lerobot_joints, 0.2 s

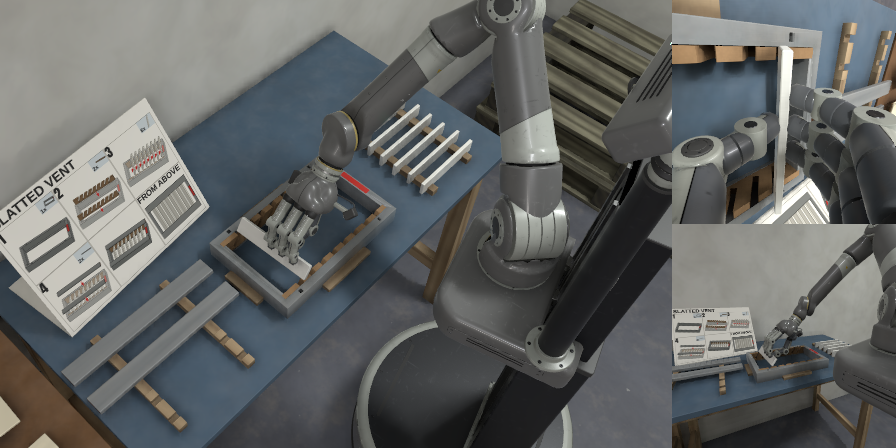R joints 57 44 56 129 9 27 -108, 495 122 86, 12 65 -75, 19 73 66, 3, tips 0 -15 175, 30 11 178, 0 11 178, -30 11 178. Torso joints 730. Camera 76 880 1392, 22 -54 -81, -89 -46 6
{"j1.pos": 57.0, "j2.pos": 43.7, "j3.pos": 55.9, "j4.pos": 129.3, "j5.pos": 9.3, "j6.pos": 26.7, "j7.pos": -108.0, "grip.pos": 2, "thumb_x.pos": 0.0, "thumb_y.pos": -14.9, "thumb_z.pos": 175.2, "index_x.pos": 30.3, "index_y.pos": 11.0, "index_z.pos": 177.6, "middle_x.pos": 0.0, "middle_y.pos": 11.0, "middle_z.pos": 177.8, "ring_x.pos": -30.3, "ring_y.pos": 10.9, "ring_z.pos": 178.0, "t1.pos": 729.9}

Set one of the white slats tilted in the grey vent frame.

{"j1.pos": 56.0, "j2.pos": 44.2, "j3.pos": 55.2, "j4.pos": 128.8, "j5.pos": 9.5, "j6.pos": 26.1, "j7.pos": -107.4, "grip.pos": 0, "thumb_x.pos": 0.0, "thumb_y.pos": 13.4, "thumb_z.pos": 159.7, "index_x.pos": 30.3, "index_y.pos": -3.9, "index_z.pos": 170.8, "middle_x.pos": 0.0, "middle_y.pos": -3.4, "middle_z.pos": 171.0, "ring_x.pos": -30.3, "ring_y.pos": -4.4, "ring_z.pos": 171.1, "t1.pos": 730.0}
